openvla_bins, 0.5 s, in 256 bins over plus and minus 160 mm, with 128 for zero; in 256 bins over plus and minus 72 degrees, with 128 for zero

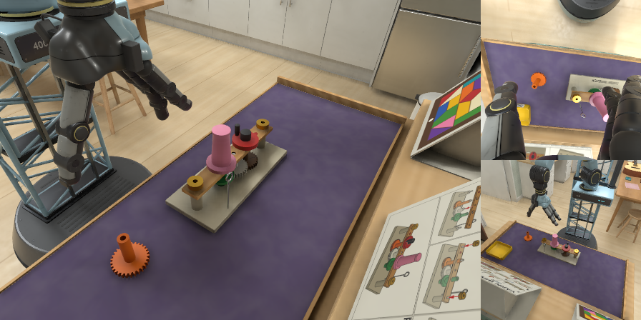R -179 -37 469, -4 75 65, 49 -55 67, 152, tips 0 -93 176, 30 118 163, 0 90 178, -30 118 163. Camera 1277, 4 -76 -65

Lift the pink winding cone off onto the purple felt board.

130 127 129 128 129 129 235 128 137 128 128 129 127 128 119 128 128 129 127
